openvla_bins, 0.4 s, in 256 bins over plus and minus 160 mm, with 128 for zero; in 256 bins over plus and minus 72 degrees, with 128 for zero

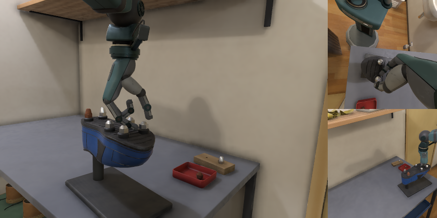R -53 24 514, 56 78 26, -80 59 -5, 12, tips 15 27 124, 15 66 125, 7 44 75. Base. Camera 328, 4 -98 -17

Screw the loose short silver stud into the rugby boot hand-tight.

129 129 126 129 89 121 32 128 128 128 128 128 128 128 128 128 128 128 128
